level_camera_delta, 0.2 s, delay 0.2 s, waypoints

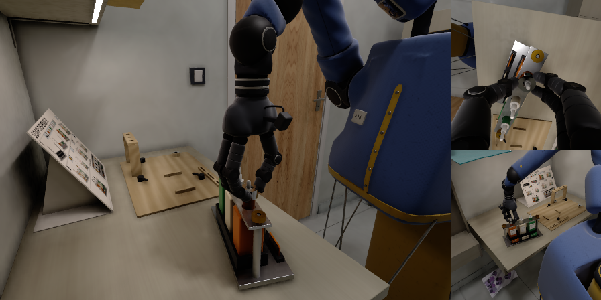R 48 219 431, 1 100 -1, -83 0 -55, 23, tips 0 -24 176, 15 22 177, -15 21 177. Base. Camera 401, 0 31 95, 100 0 0

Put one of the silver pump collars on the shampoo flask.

R499502499499500500485t500517494i500488496m500487496 B500500500
